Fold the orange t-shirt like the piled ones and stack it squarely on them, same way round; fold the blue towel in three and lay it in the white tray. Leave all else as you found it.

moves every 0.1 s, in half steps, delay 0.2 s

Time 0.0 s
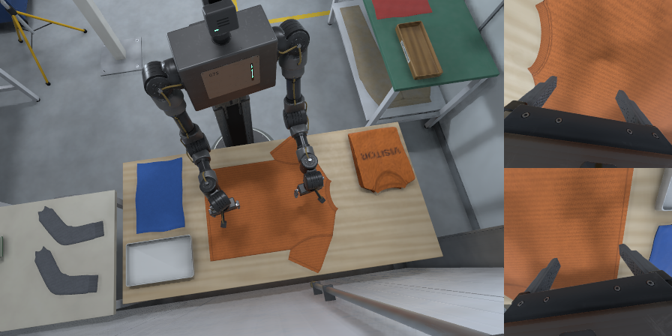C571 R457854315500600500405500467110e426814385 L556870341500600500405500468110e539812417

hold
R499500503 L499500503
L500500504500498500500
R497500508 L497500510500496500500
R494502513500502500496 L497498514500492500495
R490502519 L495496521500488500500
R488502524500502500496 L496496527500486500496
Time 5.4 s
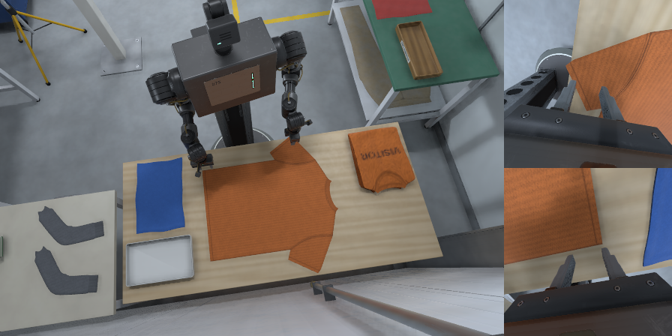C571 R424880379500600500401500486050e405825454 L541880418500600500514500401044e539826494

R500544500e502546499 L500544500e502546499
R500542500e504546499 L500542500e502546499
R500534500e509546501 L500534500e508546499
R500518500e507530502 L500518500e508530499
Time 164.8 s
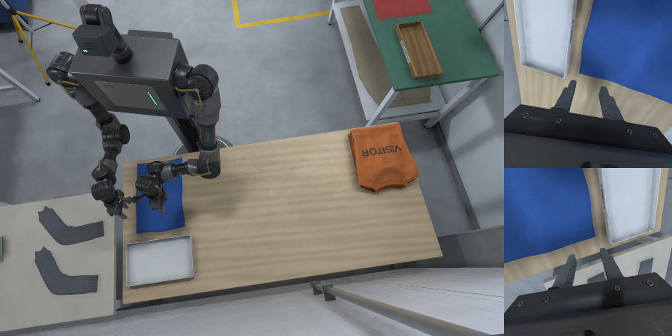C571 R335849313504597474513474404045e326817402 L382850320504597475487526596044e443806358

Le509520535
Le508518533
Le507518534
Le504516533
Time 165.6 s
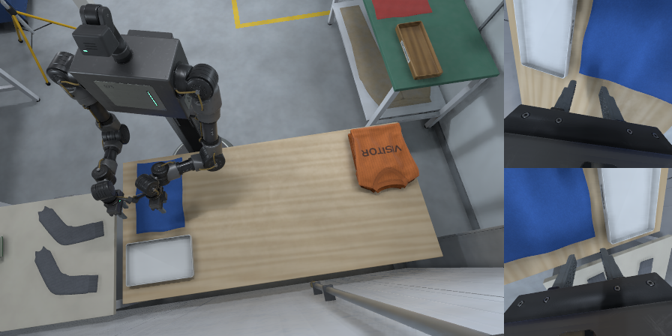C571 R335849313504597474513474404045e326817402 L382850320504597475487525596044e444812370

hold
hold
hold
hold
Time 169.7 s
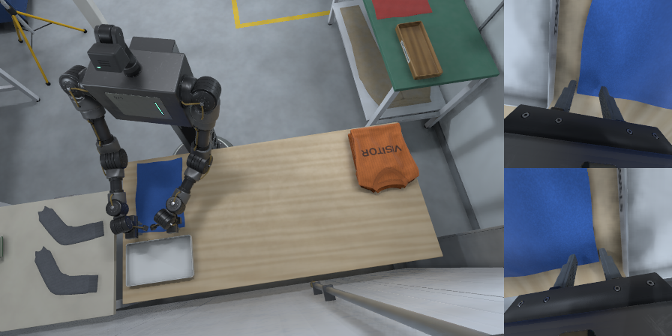C571 R338892299499600506514506401042e326820371 L388892305499600506486494599044e426827369

hold
L500500500
hold
hold
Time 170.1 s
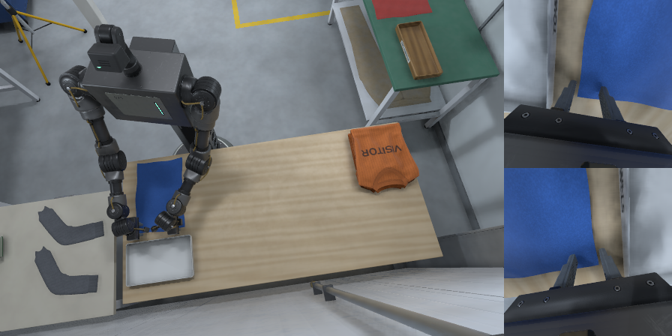C571 R338893298499600507514507401042e326819369 L388893305499600507486493599044e426826368

R500502500
R500506500 L500504500
R500510500 L501510502
R500510500 L501512502
R500510500 L500510500
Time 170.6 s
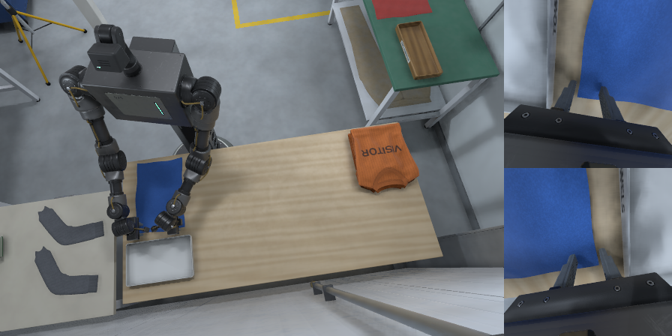C571 R338894298499600507514507401042e326819368 L388894305499600507486493599044e426826368

R500510500 L500508500
R500508500 L500508500
R500508500 L500508500
R501508502 L500508500
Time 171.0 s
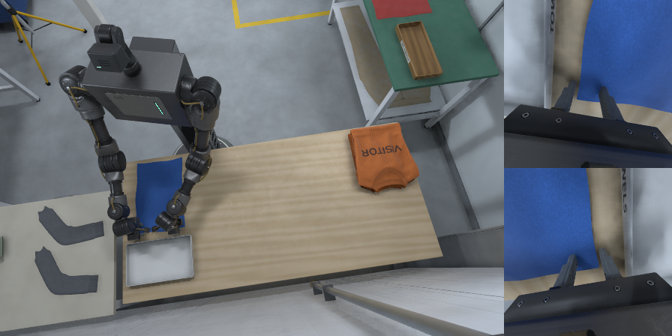C571 R338896298499600507514507401042e326818367 L388896305499600507486493599044e426826368

R501506502 L500508500
R500500500 L500500500
hold
hold
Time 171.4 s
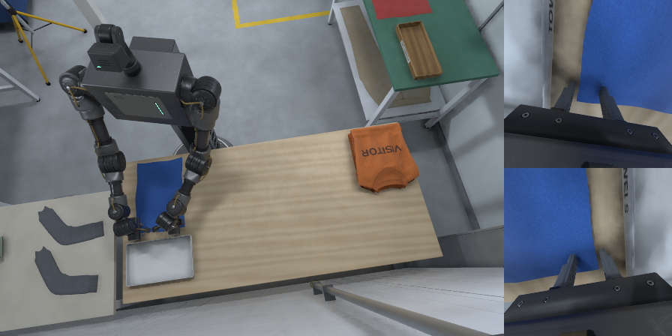C571 R338897299499600507514507401041e326818367 L388897305499600506486494599044e426826367

hold
hold
hold
hold
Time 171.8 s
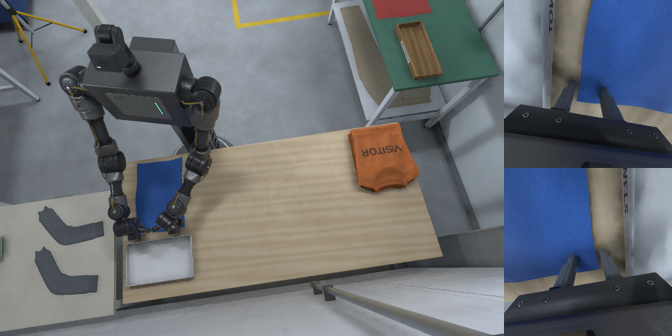C571 R338897298499600507514507401042e326818367 L388896305499600507486493599044e426826367

R500502500 L500502500
R501504502 L500504500
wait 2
R500506500 L500504500
R500506500500500500496 L500506500500500500494
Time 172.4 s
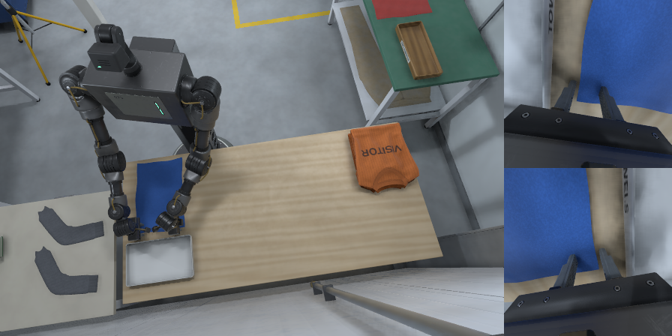C571 R338897298499600507514507401041e326818367 L388897305499600507486493599044e426826367

R499506503 L501506502
R500506504500500500492 L500504504500500500490
R498506507 L500504504
R498504507500500500496 L500506504500500500496
R498504507 L500504506
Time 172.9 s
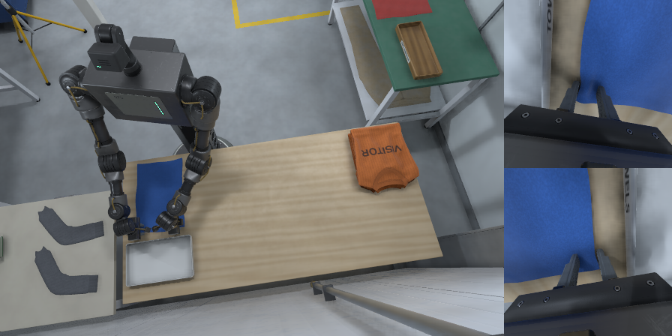C571 R338897299499600507514507401033e326819368 L388897306499600506486494599033e426826368

R498506505500500500496 L498504507500500500496
R498506507 L498506507
R498504505500500500495 L500506506500500500496
R498504507 L501504508
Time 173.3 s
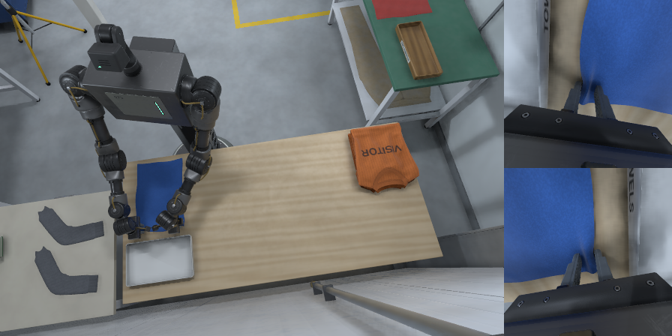C571 R338897300499600507514507401025e325820369 L388897306499600506486494599025e426827369

R498506505500500500496 L500506506500500500496
R498506507 L500506506
R498506507500500500496 L500506506500500500496
R498504507 L498506507
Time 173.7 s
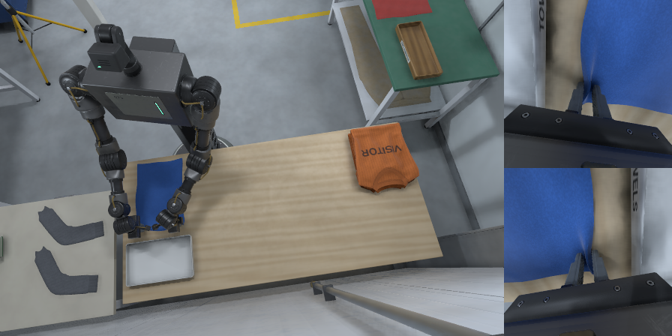C571 R338897301499600507514507401016e325820370 L388896308499600506486494599017e426827370

R498506505500500500497 L500506506502500499496
R498506505 L500504506
R497506503500500500497 L500506504500500500497
hold
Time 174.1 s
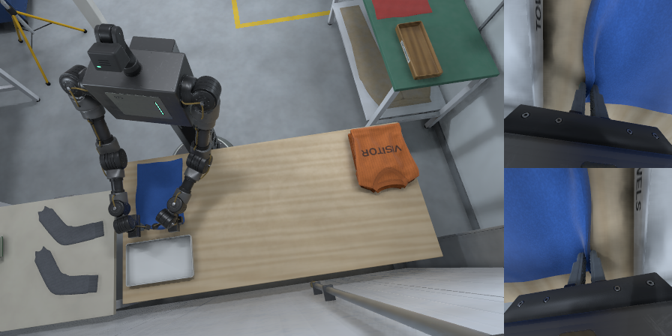C571 R338897302499600506514507401010e325821372 L387896308499600507486493599010e426828371

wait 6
R499504503
hold
R498506501
hold
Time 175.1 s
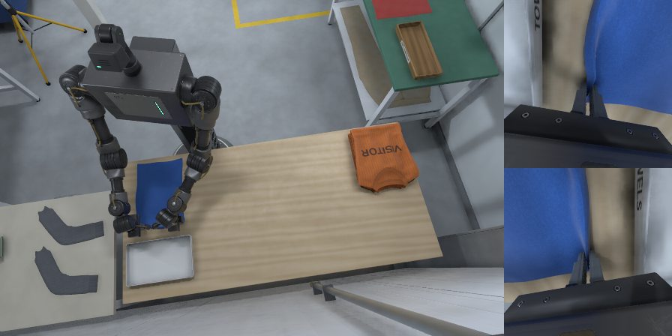C571 R338897302499600506514507401007e325822372 L387896309499600506486494599008e426828371

R498506501
hold
hold
hold
hold
hold
hold
hold
hold
R498504501
hold
R498506501
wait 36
R498504501 L501504502
R499500503 L500500504
R498492505497500499500 L500492506498500501500
R497484508496500500500 L499484509496500500500
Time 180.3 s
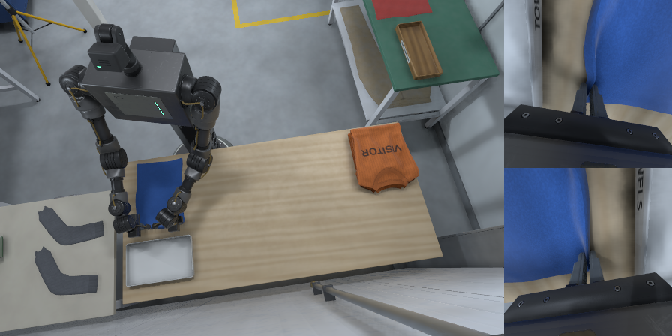C571 R338896302499600507514507401007e325822372 L387896309499600506486494599007e427828371

R496476512493500498500 L499478513493500498500
R496470519493500498500 L498472518493500498490
R496468523491500499500 L499470524491500499500
R497468527489500500500 L497468527489500498500
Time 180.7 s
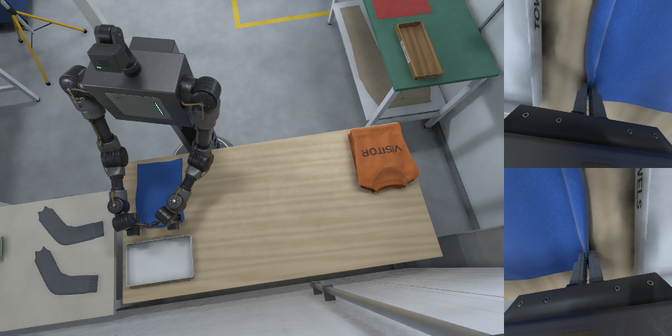C571 R338893304500600503514503401006e325826379 L387893311499600503486497599006e428830375

R495470532487500499500 L497470531489500498500
R495472536487500499500 L496472534489500498500
R495476536487500499500 L495474536487500499500
R495478536487500499500 L493478537486500497500
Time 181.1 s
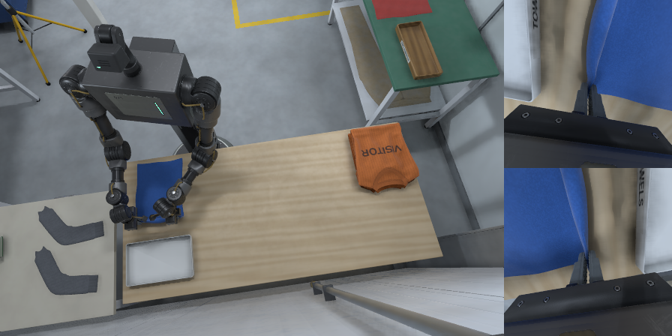C571 R337887310500600495514495401006e324831390 L387887316500600496486504599005e433833382

R495482536487500499500 L495482536486500497500
R495486538486500497500 L495488538487500499500
R496490540488500496500 L496490540487500499500
R494492541487500499500 L494492541487500499500
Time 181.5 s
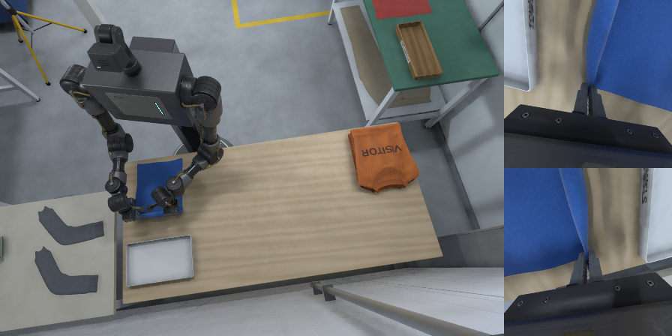C571 R336882317501599486514486402006e323835402 L385882323502599486486514598005e441835385

R494496541487500499500 L494496541487500499500
R492502541487500499500 L494500541487500499500
R494508541486500497500 L494506541487500499500
R494512541487498499500 L494510541487500499500
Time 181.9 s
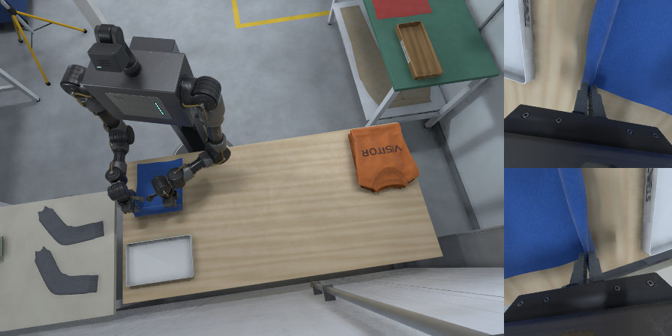C571 R335881325503597477513477404006e321837415 L384881332503597477486523596005e450835384

R496514540487500499500 L494514539487500499500
R495516538486500497500 L495516538487500499500
R495518538486500497500 L495518536486500497500
R497520536486500497500 L495520536487502499500
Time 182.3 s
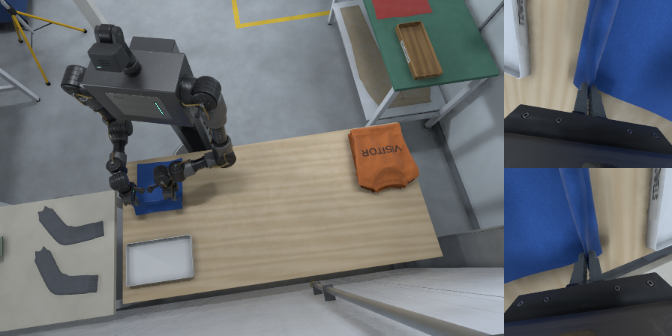C571 R334883333504595468513468406006e315838427 L383883339504594467486533593005e456833377

R496524534487500499500e440488549 L496522534489502498500
R495524532486500497500e444486545 L498524533489500498500
R497522531487500499500e451486540 L496524529489500498500
R495520526487500499500e462488534 L497522525489500498500
